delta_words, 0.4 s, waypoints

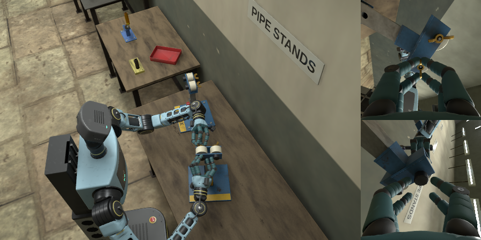R -2 1301 836, 16 -30 94, -84 -54 -3, 36, tips 19 -25 131, 19 26 131, -19 26 131, -19 -26 131. L -13 1315 930, 3 0 -100, 52 -86 2, 0, tips 19 6 130, 19 -7 131, -19 -7 130, -19 7 130. Base. Camera 2375, -6 77 63, 100 8 0

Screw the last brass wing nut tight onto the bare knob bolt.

R left 15 up 1 away 1 tipaway 3 tipright 55 open 1i500500500m500500500r500500500 L left 1 tipnear 2 tipleft 47t500475485i500540466m500538465r500461465 B500500500
